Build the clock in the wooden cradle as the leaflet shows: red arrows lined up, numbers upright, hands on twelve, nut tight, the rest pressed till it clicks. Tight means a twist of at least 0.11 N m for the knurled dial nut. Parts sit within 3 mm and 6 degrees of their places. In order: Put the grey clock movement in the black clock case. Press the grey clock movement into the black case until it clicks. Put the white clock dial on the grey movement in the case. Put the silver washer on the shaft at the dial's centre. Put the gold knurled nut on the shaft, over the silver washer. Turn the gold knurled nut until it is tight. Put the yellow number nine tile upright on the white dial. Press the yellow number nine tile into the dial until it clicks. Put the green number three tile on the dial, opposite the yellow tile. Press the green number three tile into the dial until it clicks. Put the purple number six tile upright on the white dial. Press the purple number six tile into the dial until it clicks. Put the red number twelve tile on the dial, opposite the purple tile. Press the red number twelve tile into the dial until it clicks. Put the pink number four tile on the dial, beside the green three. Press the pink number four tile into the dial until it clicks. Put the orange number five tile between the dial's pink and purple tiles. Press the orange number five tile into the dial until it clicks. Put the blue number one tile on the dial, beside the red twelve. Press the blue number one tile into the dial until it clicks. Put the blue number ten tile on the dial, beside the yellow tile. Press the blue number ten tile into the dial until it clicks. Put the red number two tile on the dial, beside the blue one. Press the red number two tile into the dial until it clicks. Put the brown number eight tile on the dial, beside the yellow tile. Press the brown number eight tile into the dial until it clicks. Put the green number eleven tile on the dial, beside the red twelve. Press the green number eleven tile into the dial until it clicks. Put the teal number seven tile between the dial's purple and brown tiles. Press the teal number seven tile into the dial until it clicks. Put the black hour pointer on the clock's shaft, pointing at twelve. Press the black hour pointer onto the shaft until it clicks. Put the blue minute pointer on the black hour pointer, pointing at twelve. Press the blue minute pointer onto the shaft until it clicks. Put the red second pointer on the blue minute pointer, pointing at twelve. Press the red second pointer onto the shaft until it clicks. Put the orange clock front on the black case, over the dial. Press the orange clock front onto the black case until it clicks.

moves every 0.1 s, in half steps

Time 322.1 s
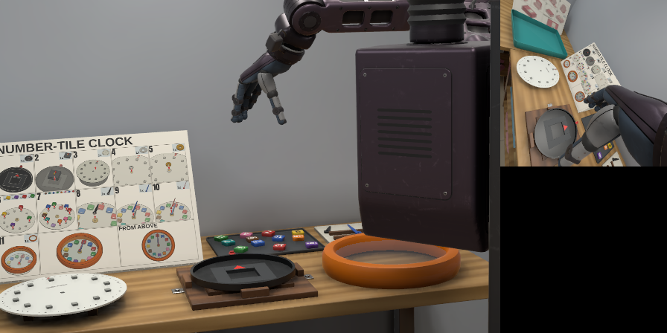C510 R501536608500600500423500563081t513490603i518589604m503590605r489590602l476588586e587496599

R499500497
B504499498
B514496494
B527492489
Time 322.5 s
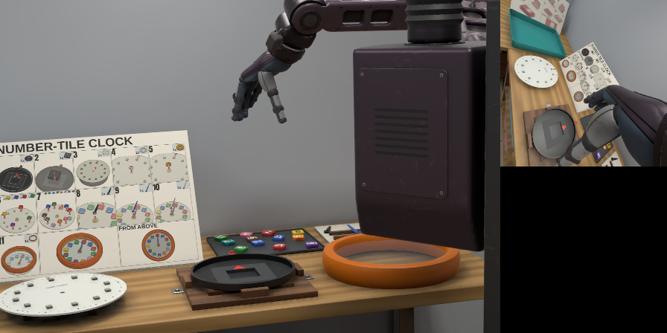C510 R501536610500600500423499564081t513490603i518589604m503590605r489590602l476588586e587496601

B540488484
R493504507 B551485479
B558482476
B560481475
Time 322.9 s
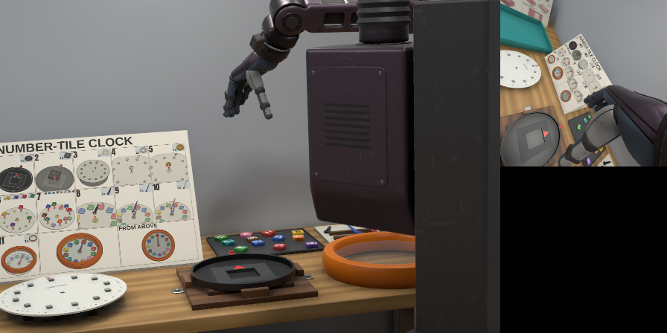C510 R496536634500600500427500569081t513490603i518589604m503590605r489590602l476588586e582496616

B560482475
B556483477
B549485480
B538488484
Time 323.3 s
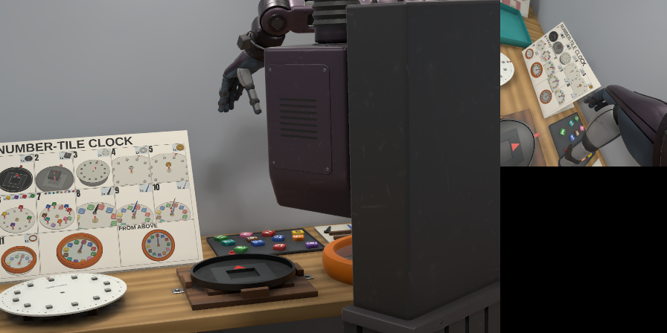C510 R493537658500600500432500573081t513490603i518589604m503590605r489590602l476588586e577496635

B526492488
B512497495
hold
hold
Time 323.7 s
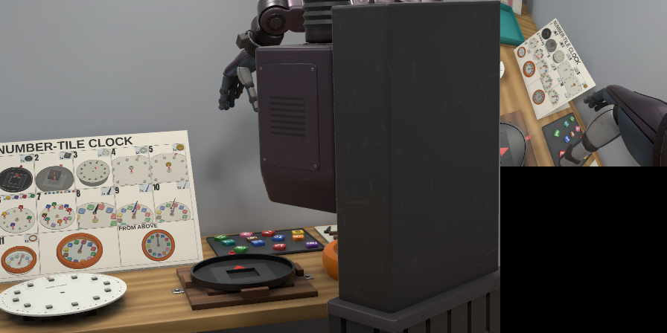C510 R493536663500600500433500574081t513490603i518589604m503590605r489590602l476588586e576496641

hold
hold
hold
hold
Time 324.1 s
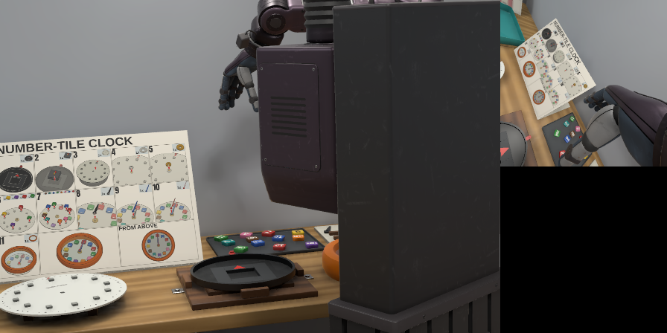C510 R493536663500600500433500574081t513490603i518589604m503590605r489590602l476588586e576496641

hold
hold
hold
Ri501500500r500487501l500496502
Ri502500500m501500500r500463494l502476506
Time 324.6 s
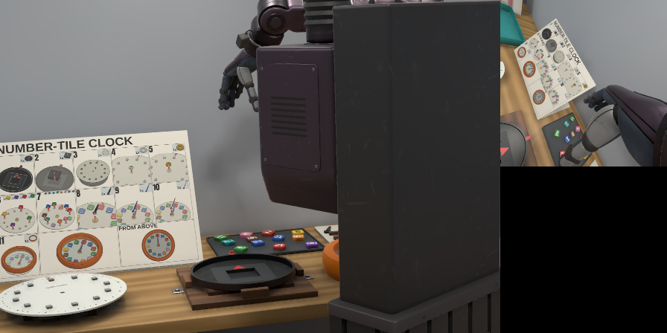C510 R493536662500600500433500574081t513490603i518589604m503590605r489587603l476587586e576496641

Rm502500500r502447471l505451493
Rr502459456l506450469
Rr502483463l504472462
Rr501497483l501493471
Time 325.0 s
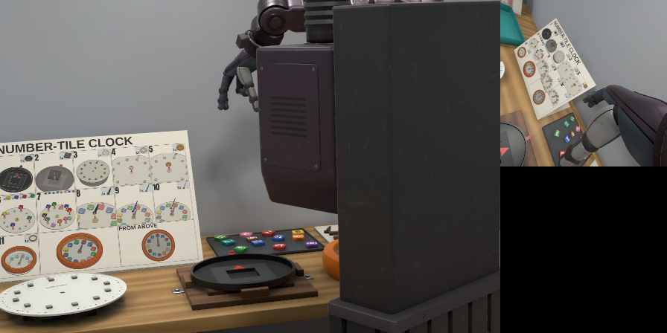C510 R493536662500600500433500574081t513490603i520589604m505590605r491534568l482533570e576496641

Rl500500490
Rt500503501i500496501m500496500r500500496l500500495
R508506505500502500500t500511501i500492501m500489500
R522516514500506500500
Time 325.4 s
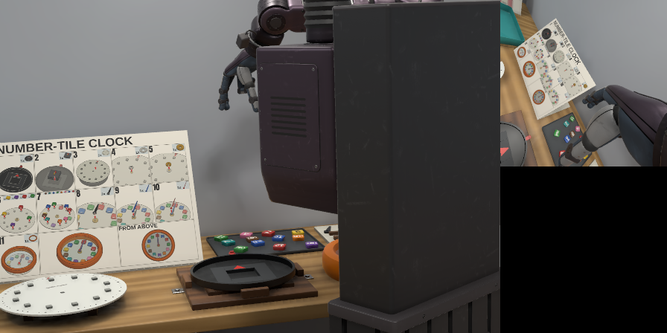C510 R493536662500600500433500574081t513491604i520586605m505587605r492534557l482532551e577497641

R544532528500510500500t500506500i500495500m500495500
R564546540500514500500t500502500m500499500
R580554550500518500500t500516501i500491501m500491500r500500499l501501499
R584558555501520498500t500501500i500498500m500499500r500499500l501500500
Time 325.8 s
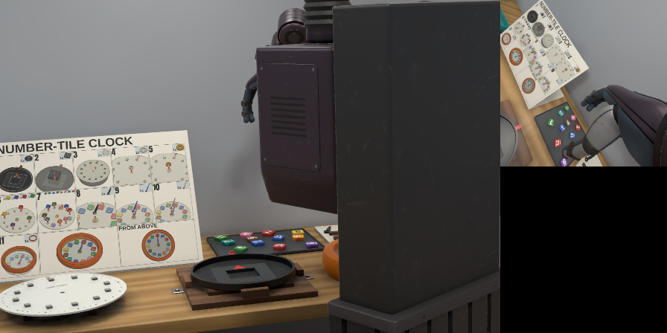C510 R505545671499600500441500581062t513503605i520578606m505578605r492534555l482533549e586505639

R584558555501520498500r500500501
R585560556501520498500r500500501l500500501
R584560555500520500500m500501500
R584560555500520500500
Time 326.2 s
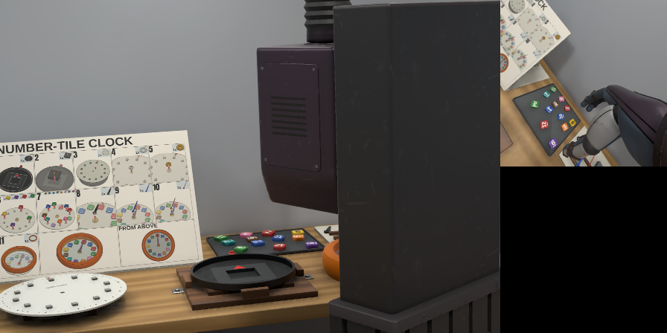C510 R523558683500600500453500588064t513501605i520578605m505578605r492534556l482533550e596515635

R584558555502520501500
R585558556503520499500
R584558555501520498500
R583560557501520498500
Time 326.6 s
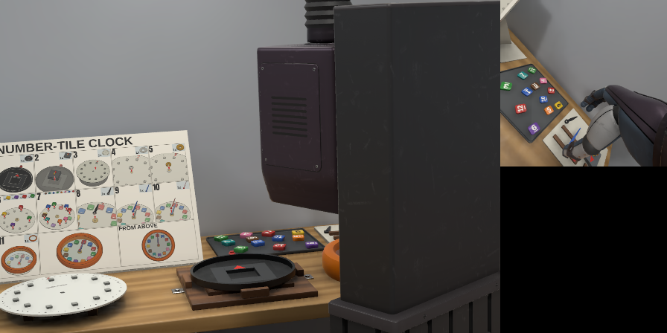C510 R541570695500600500466500594064t513501604i520578605m505578605r492534556l482533550e602521631

R583560557501520498500
R585560556500520500500
R584558555500520500500
R584558555503520499500
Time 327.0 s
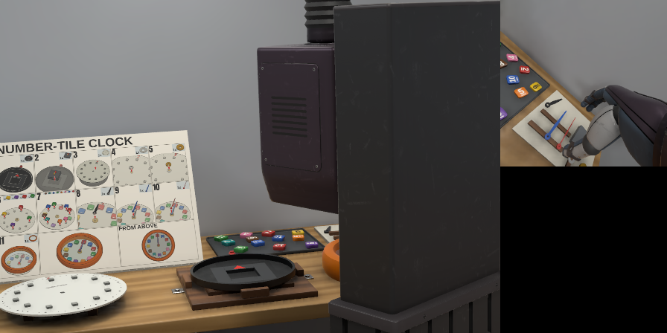C510 R558583707500600499480501598064t513501604i520578605m505578605r492534556l482533550e602523631

R581556556503520499500
R577554553501520498500
R561542543501516498500
R539528529503510499500
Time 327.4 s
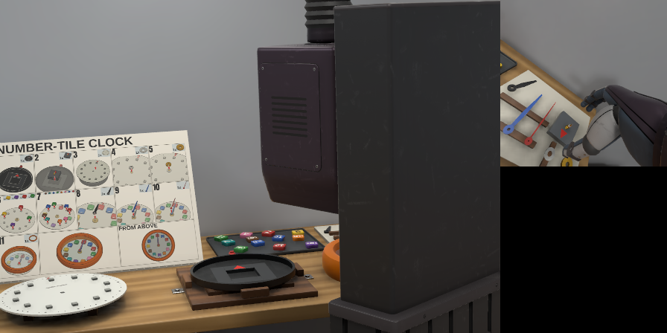C510 R574594717500600500493500600064t513501604i520578605m505578605r492534556l482533550e596524635

R518512513
hold
R499498497
hold
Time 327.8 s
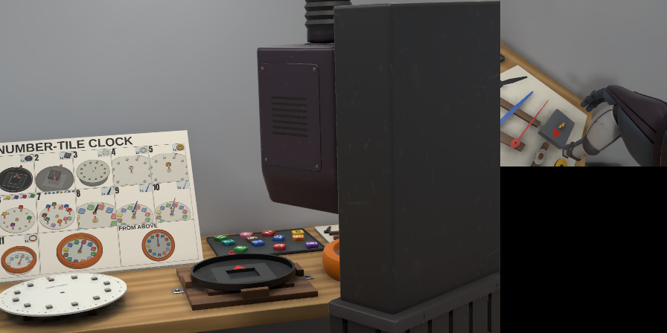C510 R577596720500600500494500600064t513501604i520578605m505578605r492534556l482533550e595525637

hold
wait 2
R496498495
hold
R497498493
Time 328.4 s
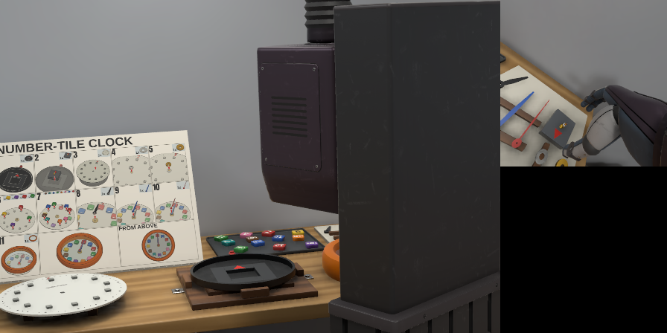C510 R577596719500600501494499600064t513501604i520578605m505578605r492534556l482533550e595524637

hold
hold
hold
R491498504497502501500t500497500i500503500m500503500
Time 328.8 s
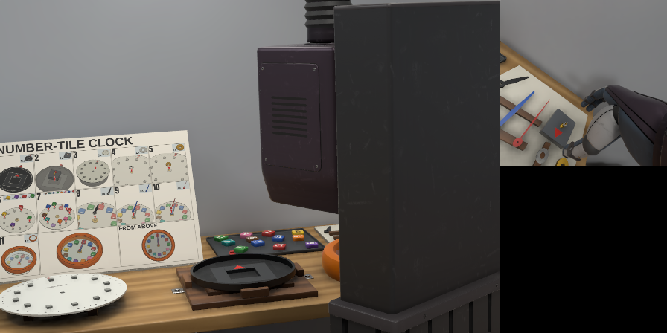C510 R577596719500600501494499600064t513501604i520578605m505578605r492534556l482533550e595524636

R483498508
R479500511498502499500m500502500
R480500509500502500500
R488498504500502500500
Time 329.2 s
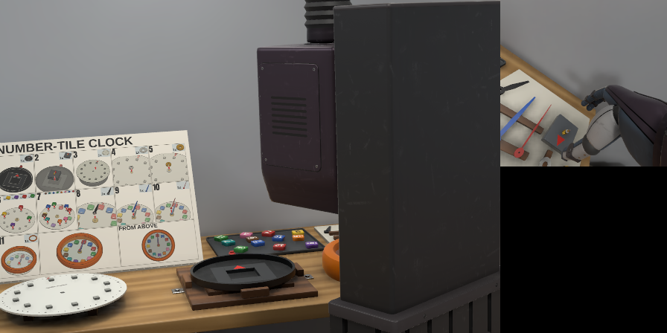C510 R573596721500600499496501600070t513498604i520581605m505581605r492534556l482533550e591525639

R496498500
hold
hold
hold
R504498493t500501500
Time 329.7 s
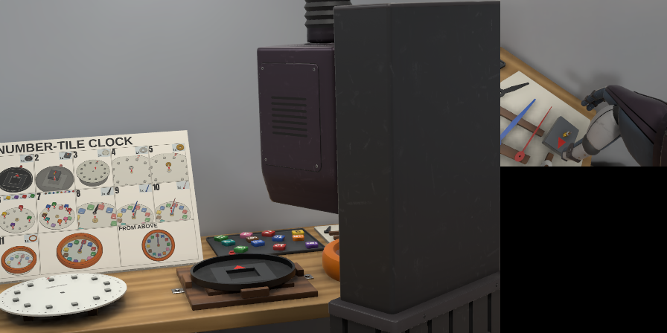C510 R573596722500600499496501600070t513498604i520581605m505581605r492534556l482533550e590525639

R511498490t500512501i500494501m500494500r500500499l500500499
R511498490t500502500i500498500m500498500l501500500
Rt501516500i500492500m500492499r500500498l500500499
Rt500496500i500501500m500501500r500500501l500500501
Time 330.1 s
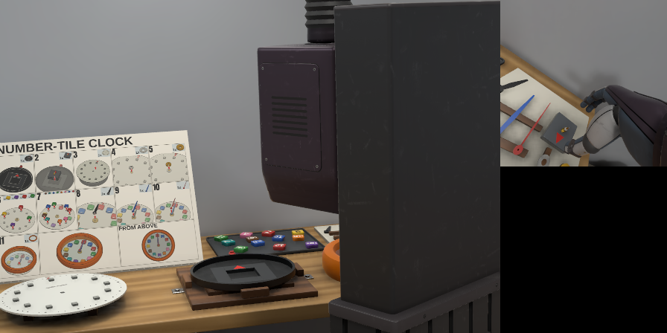C510 R575596721500600499496501600054t513508605i520575606m505575605r492534555l482533549e592525638

Ri500502500r500500501
Rt499492499r500500501
R499504497t500495499i500503499m500503500
R498516499
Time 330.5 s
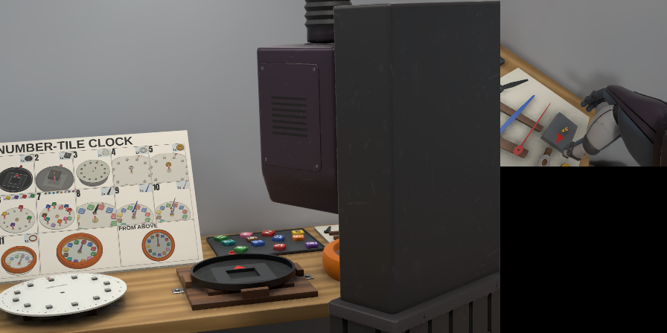C510 R575596721500600499496501600065t513501605i520578606m505578605r492534556l482533550e592525638

R498530499500498500500
R498540499
R499540497
R498536496
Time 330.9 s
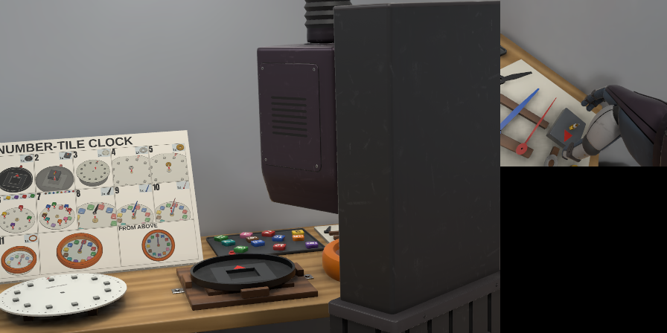C510 R575605721500600499495501600068t513499604i520580605m505580605r492534556l482533550e588528640

R498524496
hold
R499500497
hold
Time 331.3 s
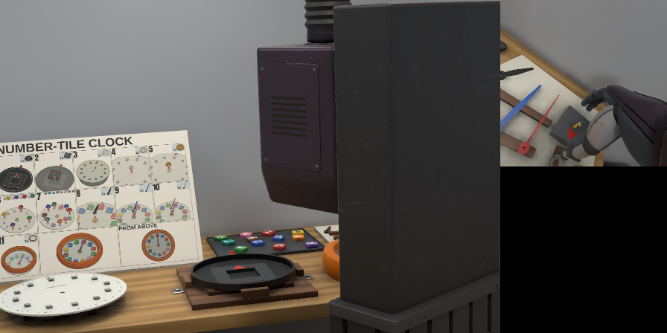C510 R575607721500600499495501600068t513499604i520580605m505580605r492534556l482533550e587530641

hold
R499510497502500501500
R499522497503500499500
R499522497
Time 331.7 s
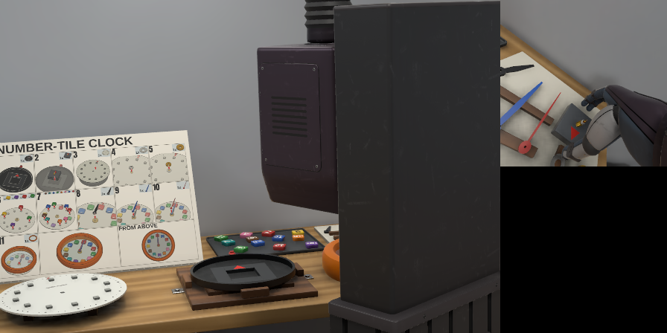C510 R575611721500600500495500600068t513499604i520580605m505580605r492534556l482533550e586531641

R497516498
hold
hold
hold
Rt500505500i500493500m500495500
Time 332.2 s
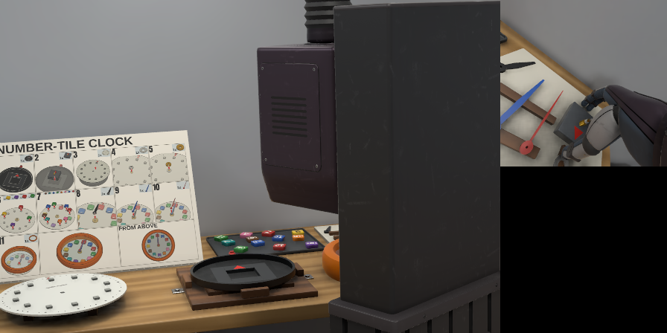C510 R575612721500600500495500600068t513499604i520580605m505579605r492534556l482533550e584533641

hold
Rt500505500i500494500m500495500
Rt500505500i500494500m500495500
Rt500505500i500494500m500495500
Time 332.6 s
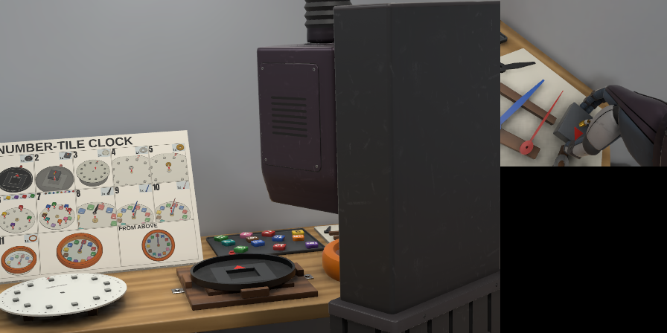C510 R575612721500600500495500600054t513505604i520571605m505573605r492534556l482533550e584533641

Rt500505500i500494500m500495500
Rt500500501i500500501m500498500
Rt501517499i499492500m500493499r500500499l500500499
Rt502535493i499484498m500485496r500500497l501500498
Rt504547485i498477495m499479494
R498496496i498476495l501500498
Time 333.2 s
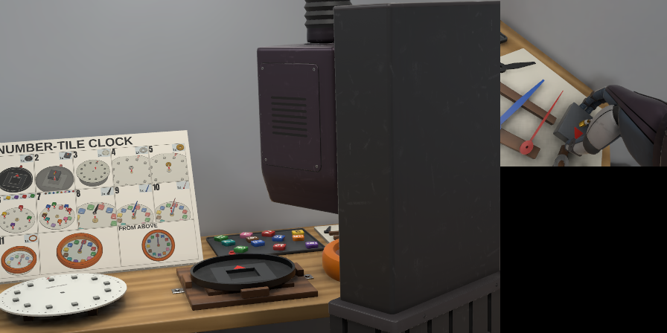C510 R575612721500600500495500600050t513508605i520570605m505570605r492534554l482533549e585533641

R497484493500496500500i498475495m499477494r500500498l501500498
R495468492500490500500m500477493r500500498
R489446484500474500500r500500498l500500498
R478432475500456500500
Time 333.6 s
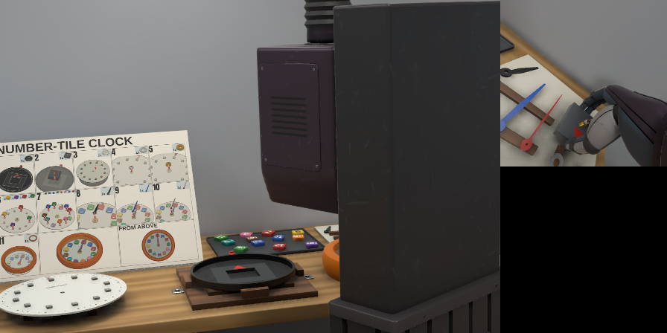C510 R574607720500600500487500599049t513508605i519570605m505570605r492534552l483533547e589530640

R468426464500442500500r500500498l500500498
R459428456499432502500
R449446446499430502500
R440464438499428502500r500501498l500501498
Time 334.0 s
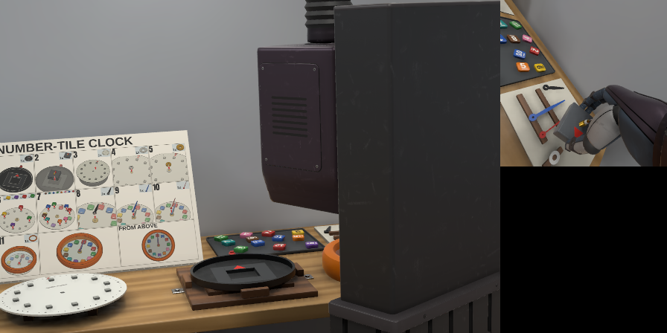C510 R566593712500600500445500584049t513508605i520570605m505570605r492533550l482533545e598526634

R431482429500428500500
R429492425500428500500
R426498423499428502500
R426500423499428502500t504544484r499501499l500501500
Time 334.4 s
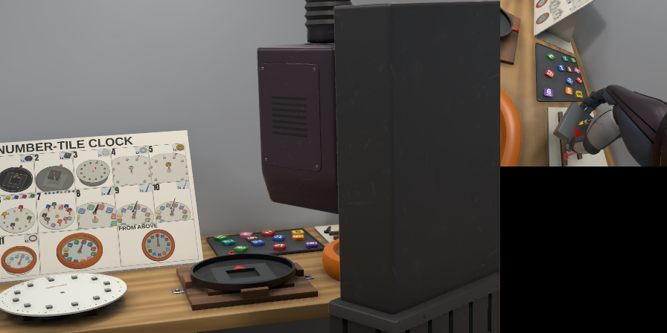C510 R553591698500600501412500547049t513508605i520570605m505570605r492534548l482534543e601525632

R424500422497428501500
R426500423497428501500
R425500420498426499500
R426500423500428500500e469500523
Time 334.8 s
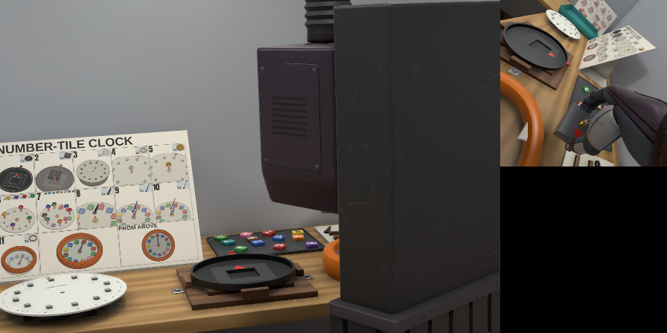C510 R540591684500600500400500504049t513508605i520570605m505570605r491535547l482535543e597526635

R426500423500428500500e459498528
R427498424497430501500
R427500424497430501500
R427500424500430500500
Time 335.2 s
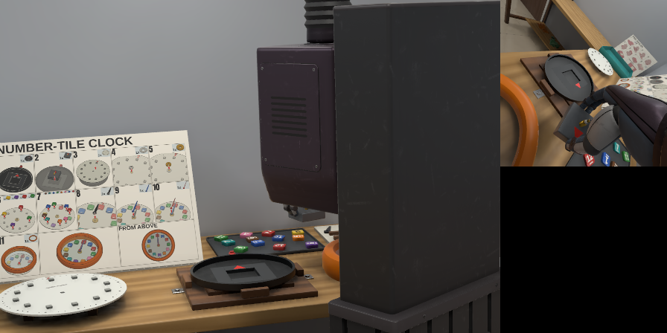C510 R525591669500600500411500454049t513508604i520570605m505570605r491535547l482535543e588526640

R427500424500428500500
R429498425498430499500
R429500425500430500500e416504528
R429502425500430500500e412502523
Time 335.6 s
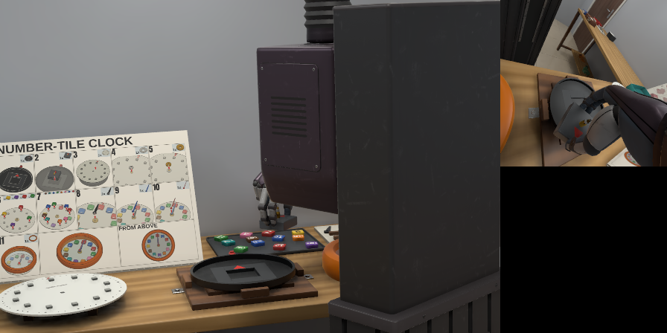C510 R508591651500600500451501413049t513508604i520570605m505570605r491535547l482535543e573528646

R434512428500430500500e403500519
R438526433500432500500e394496514
R448538444500436500500e390492506
R459542456500444500500e404496499
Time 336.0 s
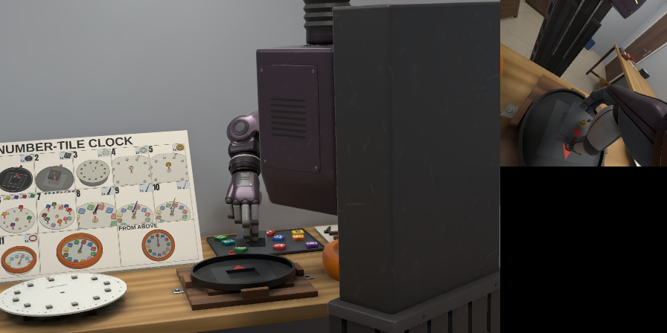C510 R496595639500600501492501400049t513508604i520570605m505570605r491535547l482535543e552527649

R473536469500460500500e432502495
R484526480500476500500e458510495
R494512491
hold
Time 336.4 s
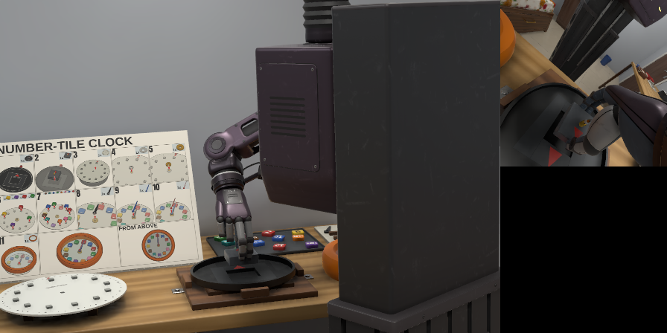C510 R491602634500600500519500402049t513508604i520570605m505570605r491535547l482535543e541528648

R499498497502500501500
hold
R499498497500500500500
R501506498
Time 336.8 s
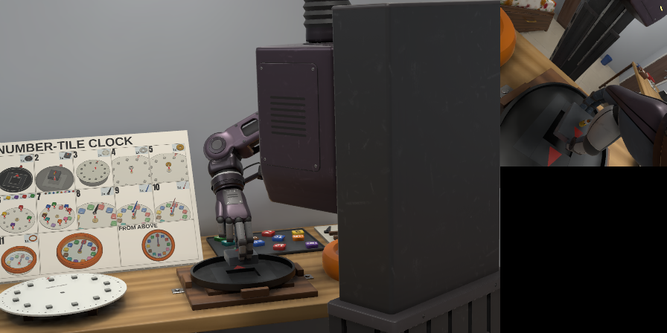C510 R491602634500600501519501402049t513508604i520570605m505570605r491535547l482535543e541528648

R502516501497498501500
R503524502
R502528501
R500526500500500500500
